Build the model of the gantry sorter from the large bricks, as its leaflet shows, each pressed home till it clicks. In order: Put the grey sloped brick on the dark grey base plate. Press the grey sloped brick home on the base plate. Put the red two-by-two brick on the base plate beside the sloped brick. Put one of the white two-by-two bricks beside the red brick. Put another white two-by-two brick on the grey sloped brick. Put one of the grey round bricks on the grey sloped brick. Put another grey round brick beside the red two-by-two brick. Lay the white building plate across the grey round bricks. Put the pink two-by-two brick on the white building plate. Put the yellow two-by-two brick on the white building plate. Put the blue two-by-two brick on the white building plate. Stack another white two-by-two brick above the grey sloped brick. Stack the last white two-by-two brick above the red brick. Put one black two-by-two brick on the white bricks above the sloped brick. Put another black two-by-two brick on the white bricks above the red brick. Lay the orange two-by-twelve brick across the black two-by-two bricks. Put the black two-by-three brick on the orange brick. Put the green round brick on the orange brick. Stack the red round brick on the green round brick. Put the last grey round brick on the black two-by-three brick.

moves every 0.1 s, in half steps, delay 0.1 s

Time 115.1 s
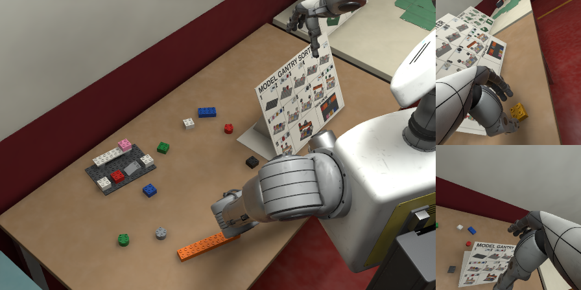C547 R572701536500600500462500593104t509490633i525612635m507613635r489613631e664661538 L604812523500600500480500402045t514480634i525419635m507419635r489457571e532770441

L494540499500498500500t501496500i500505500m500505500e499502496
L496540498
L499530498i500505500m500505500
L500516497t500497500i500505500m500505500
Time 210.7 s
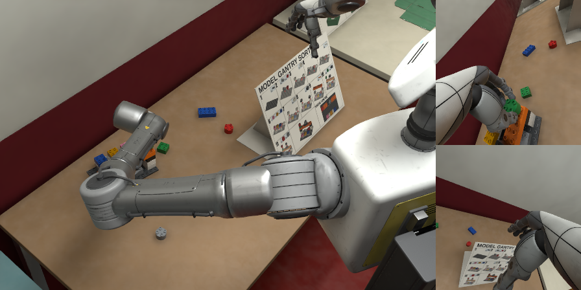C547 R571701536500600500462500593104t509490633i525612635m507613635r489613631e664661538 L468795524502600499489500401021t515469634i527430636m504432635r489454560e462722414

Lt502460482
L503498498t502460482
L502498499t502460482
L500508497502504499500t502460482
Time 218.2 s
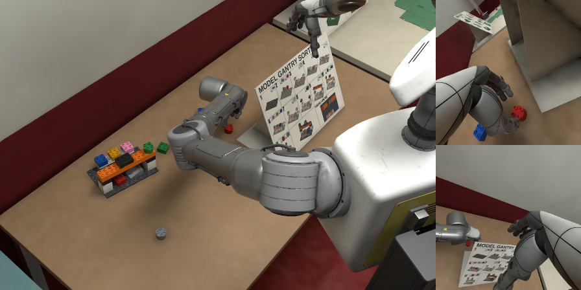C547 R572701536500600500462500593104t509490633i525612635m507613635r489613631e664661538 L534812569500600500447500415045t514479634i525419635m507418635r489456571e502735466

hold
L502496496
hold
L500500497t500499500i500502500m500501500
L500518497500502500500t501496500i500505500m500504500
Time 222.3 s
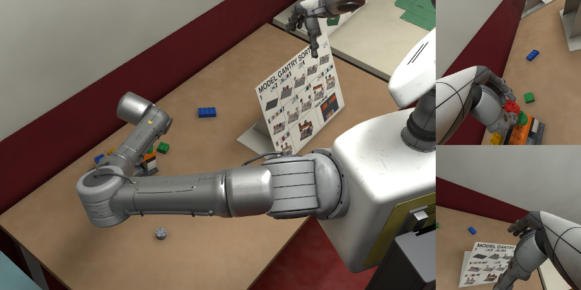C547 R571701536500600500462500593104t509490633i525612635m507613635r489613631e664661538 L468789524502600500493500400022t515470634i528433635m506430635r489454560e460719413

L500510497t504461483
L503502498t504461483
Lt504461483
Lt504461483
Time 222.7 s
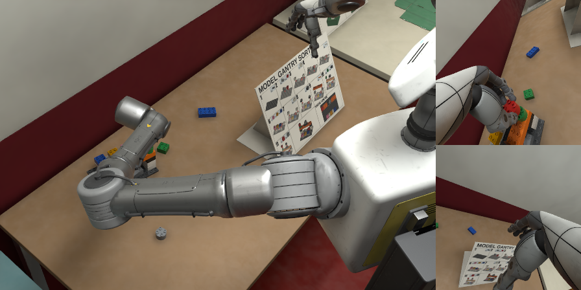C547 R572701536500600500462500593104t509490633i525612635m507613635r489613631e664661538 L468791524501600500494500400022t515470634i528434635m506430635r489454560e461720413

Lt504461483
L503498498500498500500t504461483
L503504498500494500500t504461483
L504512499499490498500t504461483m499518492
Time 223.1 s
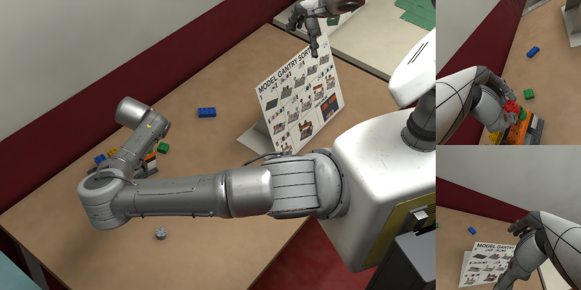C547 R571701536500600500462500593104t509490633i525612635m507613635r489613631e664661538 L468791524501600500496500400022t515470634i528434635m506430635r489454560e461721412

L504516499499490498500t504461483
L504512499t504461483
L503506498t504461482i494521490m501519491
L505502497t504461483
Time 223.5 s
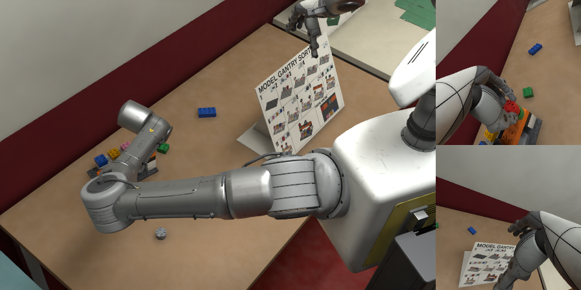C547 R572701536500600500462500593104t509490633i525612635m507613635r489613631e664661538 L468794524502600499500499400021t515470634i528434635m505430635r489454560e462723413

Lt504461483
L506502501t504461483i496522491m499519492
L502502503t504461483
L498502501t504460483m499518492
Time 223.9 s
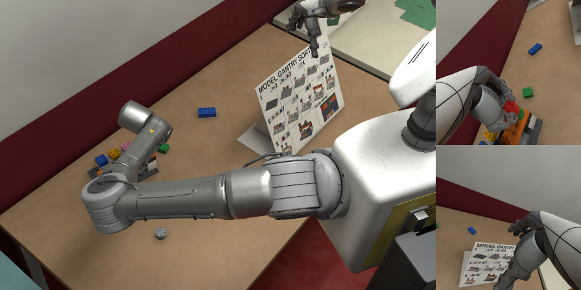C547 R572701536500600500462500593104t509490633i525612635m507613635r489613631e664661538 L469794524502600499500499400022t515470634i526434635m506430635r489454560e462724413

L496502498t504461483
L498502494t504461483
L503502493t504461483
L505504497t504461483
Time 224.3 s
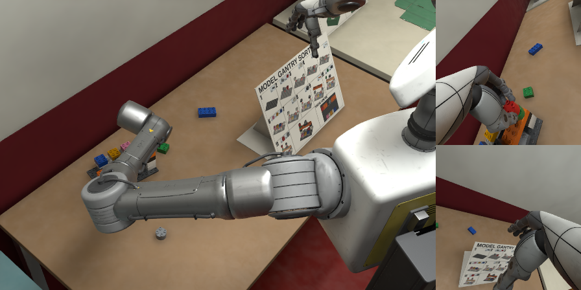C547 R572701536500600500462500593104t509490633i525612635m507613635r489613631e664661538 L468795524502600500500500400022t515470634i525433635m506430635r489454560e462724413

L505508497t504461483
L505512497t504461483
L505516497t503461483
L505520497t503461483
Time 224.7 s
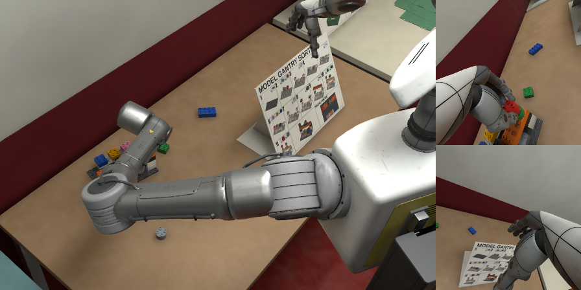C547 R572701536500600500462500593104t509490633i525612635m507613635r489613631e664661539 L468795524502600500500500400022t515470634i525434635m506430635r489454560e462724413

L505522497t503461483
Lt505460482i497520492m500519491
Lt505460482
Lt505460482
Lt505460482
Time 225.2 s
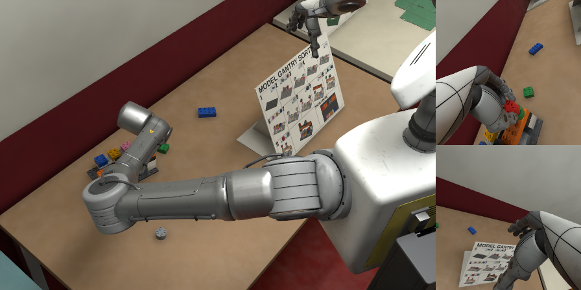C547 R572701536500600500462500593104t509490633i525612635m507613635r489613631e664661539 L468795524502600500500500400022t515470634i526434635m506430635r489454560e463724413

L504514495t505460482
L503498493500500500500t505460482
L501488494t505461482
L502486496t505461482
L503486498501500502500t505461482
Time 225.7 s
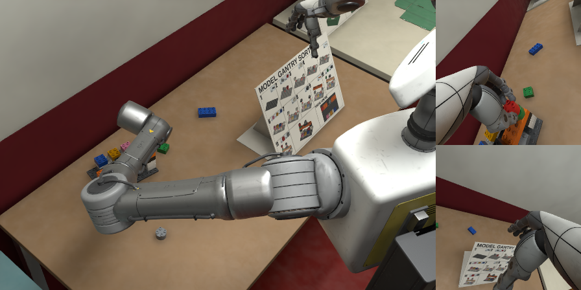C547 R571701537500600500462500593104t509490633i525612635m507613635r489613631e664661538 L468794524502600500500500400022t515470633i527434635m507430635r489454560e462723412

Lt505461482
Lt505461482
Lt505461482
Lt505461482
